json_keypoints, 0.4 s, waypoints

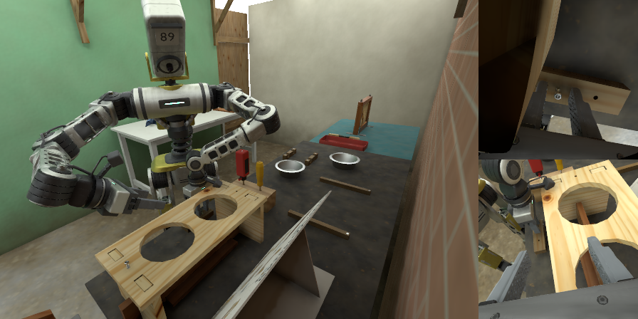R 502 -117 243, -42 70 -58, 86 50 -1, 72. L 314 28 39, -1 0 -100, 52 -85 -1, 28. Base. Camera 1041 -51 561, -87 29 -40, 33 94 -4
{"right": {"points": [552.0, -202.0, 312.1, 462.5, -140.5, 243.4, 541.7, -94.3, 242.9]}, "left": {"points": [314.9, 27.2, 159.0, 326.7, 7.4, 38.9, 301.8, 48.1, 39.2]}, "base": [0.0, 0.0, 0.000]}

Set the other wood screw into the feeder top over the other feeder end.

{"right": {"points": [552.0, -202.5, 311.8, 462.6, -141.0, 243.0, 541.8, -94.8, 242.5]}, "left": {"points": [313.7, 28.3, 158.9, 319.5, 19.3, 38.9, 309.0, 36.4, 38.8]}, "base": [-0.3, -0.1, 0.000]}
